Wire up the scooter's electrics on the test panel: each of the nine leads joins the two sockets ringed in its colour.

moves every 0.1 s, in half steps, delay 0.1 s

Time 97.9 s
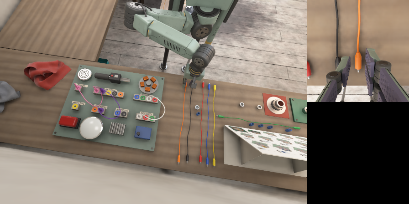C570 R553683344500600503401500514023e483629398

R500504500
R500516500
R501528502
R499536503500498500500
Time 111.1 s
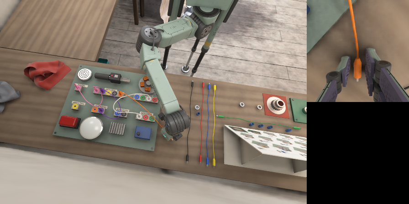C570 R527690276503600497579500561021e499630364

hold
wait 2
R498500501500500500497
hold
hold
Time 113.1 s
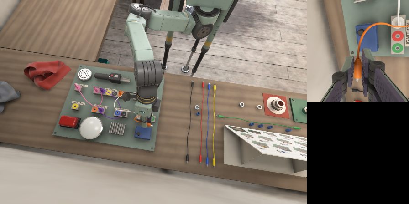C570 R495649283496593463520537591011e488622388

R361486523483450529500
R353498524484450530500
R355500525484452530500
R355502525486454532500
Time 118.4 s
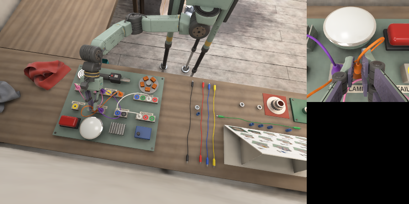C570 R434677306490569428401500514011e478665426

R502518499501498504500
R501526497501484502500
R498532497503474501500
R498530497503494498500
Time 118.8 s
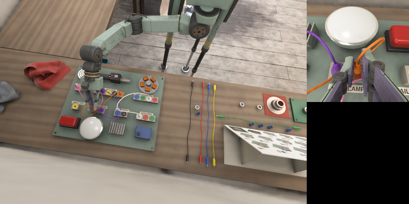C570 R434679306493568427400498507011e478666427

R501524497503522501500
R501522497504536499500
R501522497503532498500
R499522498503508498500
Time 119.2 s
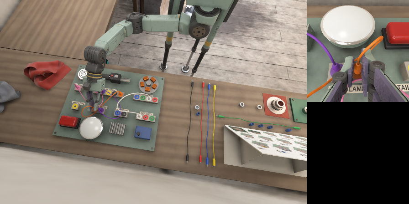C570 R434679306483567428402497520010e478666428

R499520498503484498500
R499510498503480498500
R500500500
R500498500
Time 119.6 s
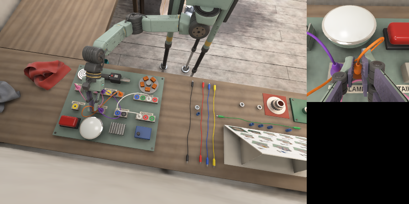C570 R434679306488567427401498514010e478666428

hold
hold
R500500500502500499510
R500500500502500499508
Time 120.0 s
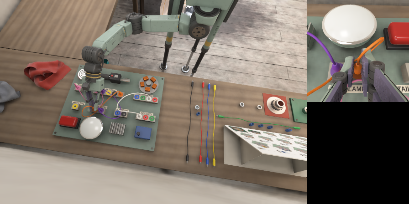C570 R434679306488568428401498514010e478665427

hold
R499498503
R503486518
R504466534
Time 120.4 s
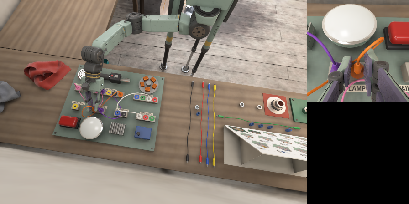C570 R434679306488569428401498514019e478665427

R506444544502500503500
R507426546506502505500
R509404530518506512500
R515388514527510518504
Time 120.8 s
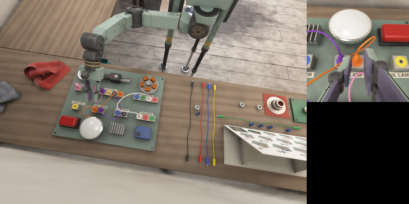C570 R435666315485570430401495515019e478659433

R543394506531508517500
R575416514531508510500
R601452523527504501500
R616480527521502495500
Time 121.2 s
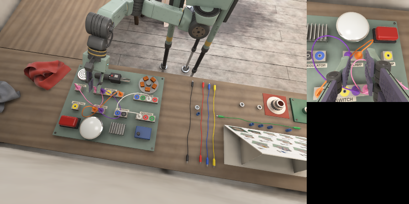C570 R446646317474581448403482519023e479637430

R620498529519500492500
R621502528518500490500
R623502530519500489500
R623502530519500489500
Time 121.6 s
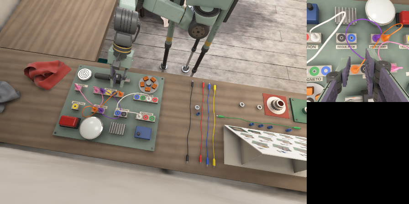C570 R471645323478589459403484517023e482627431

R623500530519498489500
R623500530518498490500
R625500530519500489500
R626502527518500487500e504482461
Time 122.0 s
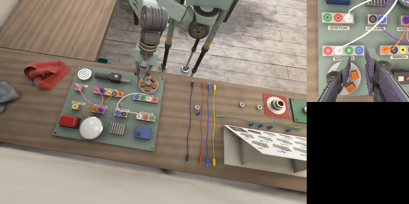C570 R496645329483594471402487515023e484620430

R621502528518500487500e499496450
R624502528518500487500e500494444
R624500528518500490500e504488439
R623500530518500490500e507488432
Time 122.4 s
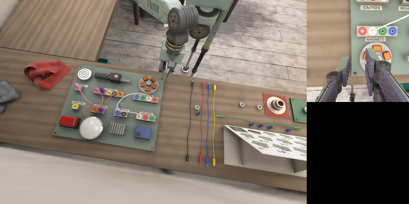C570 R521645335490598483401492515023e485616421

R624500528519500489500e509492421
R624502528519500489500e516486421
R619512527519500489500e518488424
R613528526516500489500e519488433
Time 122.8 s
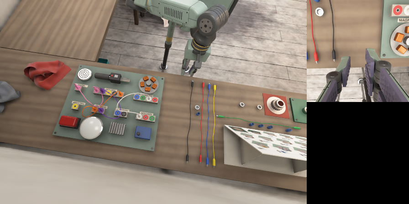C570 R546645341495600495401496514023e488613406

R587558520513500491500
R557584512507500493500
R531600506504500495500
R511602502
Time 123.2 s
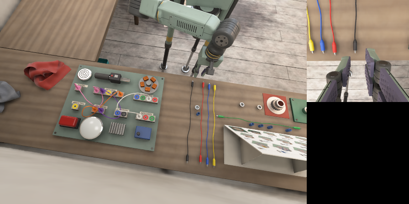C570 R562658345499600503401499514023e491612395

R503598501
R501590502
R501570502
R500548500
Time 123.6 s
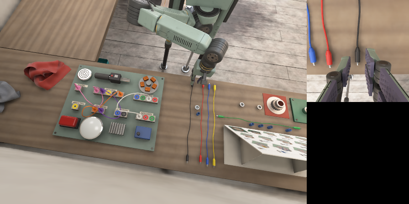C570 R563678345500600504401499514023e488619393

R500524500
hold
R500500500
hold
hold
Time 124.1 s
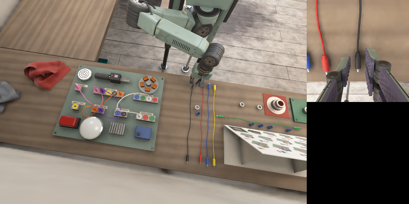C570 R563683345500600503401500514023e487621393

hold
R500516500
R500530500
R501538502
R501532502
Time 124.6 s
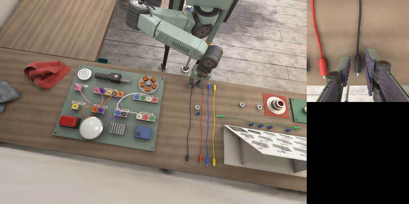C570 R563687345500600503401500514023e487622392

R498520501
R498508501
hold
R500500500500500500486
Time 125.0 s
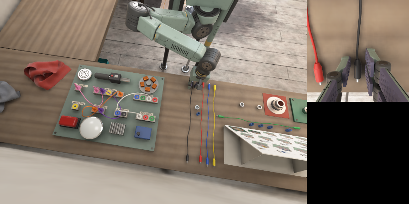C570 R563690345500600503401500514023e486624391

hold
hold
hold
hold
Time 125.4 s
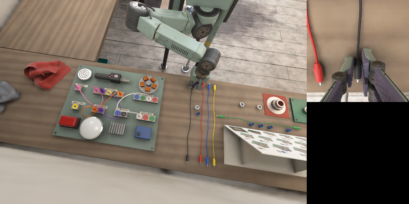C570 R563690345500600503401499514011e486624392

hold
R502474499499500498500e499502503
R501446497496500501500e502486511
R497418492487500502500
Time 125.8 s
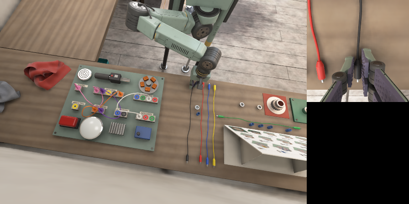C570 R563687345501600503401500514011e486624392

R499398488478500503500e505468528
R498382487473500504500e499492513
R493374483471500503500e501492512
R478376479469500504500e498488526
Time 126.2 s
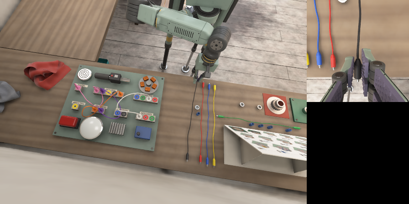C570 R562665343498599487401500514011e487619396

R455392477469500504500e496486551
R420422473472500505500e482508576
R389458470476500504500
R375486470481500504500
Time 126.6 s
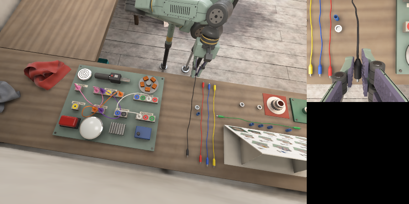C570 R551646338495594467401500514011e485618406

R372500469482500503500
R371506472482500503500
R369508472483500504500
R369506472485502503500
